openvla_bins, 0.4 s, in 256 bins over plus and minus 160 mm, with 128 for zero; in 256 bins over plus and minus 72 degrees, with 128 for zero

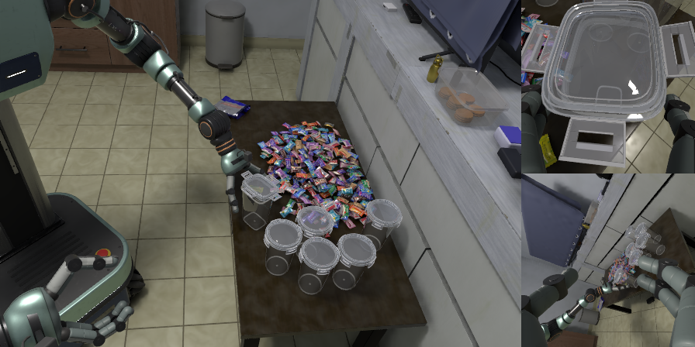R -220 174 629, 78 -27 56, 13 95 27, 66, tips 0 -42 141, 12 41 143, -12 41 143. L -26 65 1217, 45 87 18, -67 47 -57, 126, tips 0 73 146, 12 -71 147, -12 -71 147. Camera 1383, 9 -72 -69

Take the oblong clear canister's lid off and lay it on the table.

128 128 128 128 128 128 134 128 128 128 128 128 128 128 128 128 117 89 99 134 114 125 255 128 127 128 128 128 128 128 128 128
